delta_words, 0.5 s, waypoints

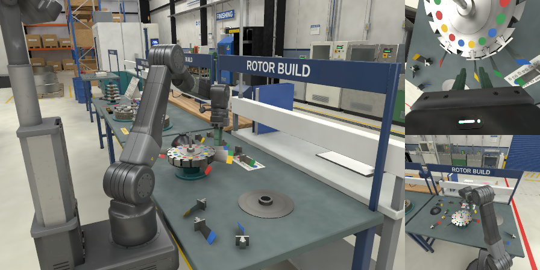R 57 429 1266, -8 97 -23, 36 24 90, 30. Base. Camera 593, -1 29 96, 100 3 0

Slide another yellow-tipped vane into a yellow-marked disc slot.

R right 0 tipnear 1 tipleft 1 B499526501
